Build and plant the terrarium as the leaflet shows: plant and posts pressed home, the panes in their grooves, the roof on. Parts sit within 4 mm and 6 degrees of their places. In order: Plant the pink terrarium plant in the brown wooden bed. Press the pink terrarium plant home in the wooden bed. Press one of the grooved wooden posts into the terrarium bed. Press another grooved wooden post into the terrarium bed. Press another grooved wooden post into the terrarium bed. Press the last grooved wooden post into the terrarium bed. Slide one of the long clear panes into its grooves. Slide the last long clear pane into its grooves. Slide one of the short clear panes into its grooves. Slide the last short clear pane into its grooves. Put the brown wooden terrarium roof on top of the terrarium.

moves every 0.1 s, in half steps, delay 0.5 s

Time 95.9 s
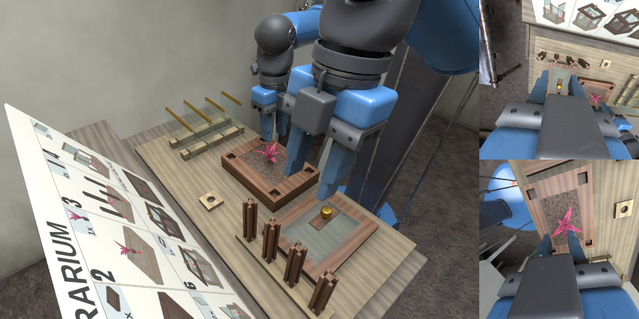C541 R519600385505600494417500445027e560546457 L521561310489599491437500578041e591533353

R497504496502514502500
hold
R500502500
R502512500
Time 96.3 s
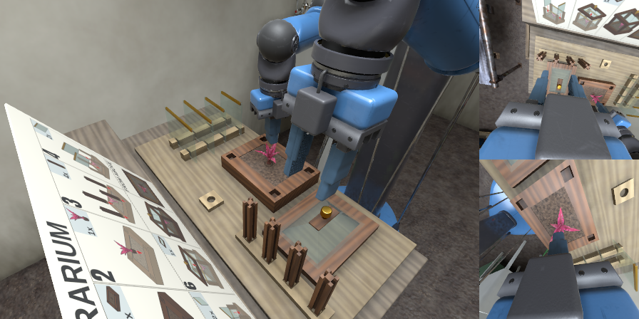C541 R518602383501600498406500467000e558546453 L521561310489599491437500578041e591533353

R502522500
R500528500
R500528500
R500524502
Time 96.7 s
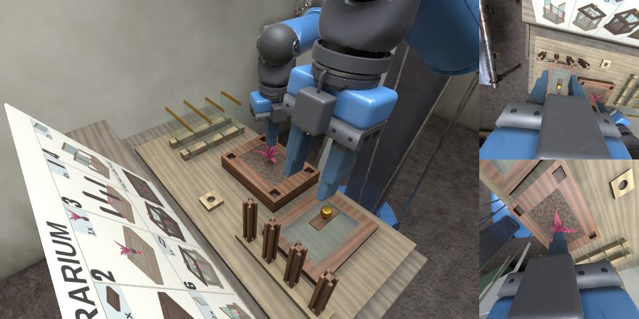C541 R517603382500600500403500475000e557546452 L521561310489599491437500578041e591533353

R500518502
R500516502
R500516500
R500516500
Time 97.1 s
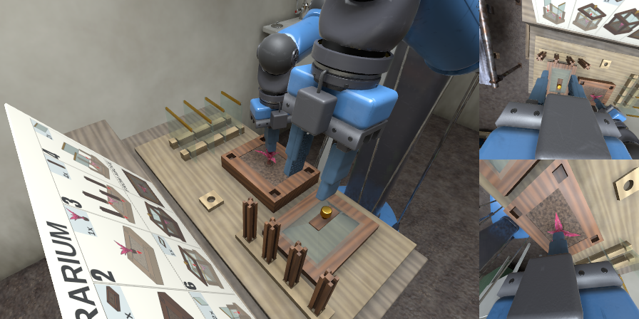C541 R517608382500600500403500475000e557546452 L521561310489599491437500578041e591533353

R500518500
R500520500
R500518500
hold
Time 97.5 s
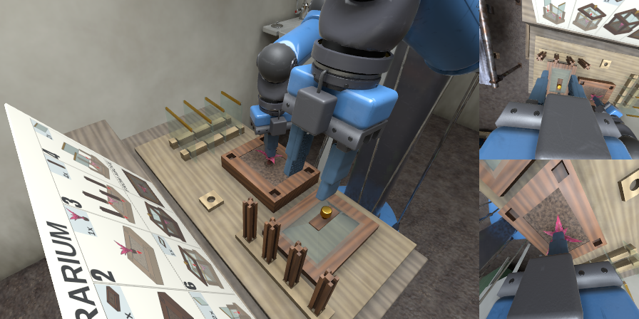C541 R517612382500600500403500475000e557546451 L521561310489599491437500578041e591533353

hold
R498508502
R498502502
R498494500
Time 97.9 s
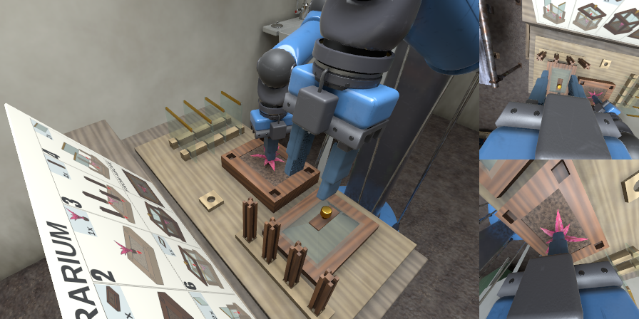C541 R517614382500600500403500475000e557546451 L521561310489599491437500578041e592533353

R500484500
R500470502
R500462502
R500464500
